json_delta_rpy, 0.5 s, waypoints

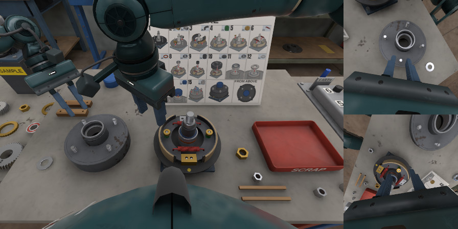R 356 45 176, 6 -7 -100, 65 76 -1, 47. L 434 269 109, -34 -38 -86, -74 67 -1, 27. Base. Camera 108 0 452, 66 0 -75, 0 -100 0

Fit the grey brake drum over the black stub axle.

{"right": {"position": {"x": -8.4, "y": 62.2, "z": -30.1}, "rotation": {"roll": -2.0, "pitch": -2.8, "yaw": 52.5}}, "left": {"position": {"x": 0.4, "y": -0.1, "z": -2.9}, "rotation": {"roll": 0.2, "pitch": -0.2, "yaw": -0.1}}, "base": {"forward": 0.1, "left": -0.1, "turn_left": 0.0}}
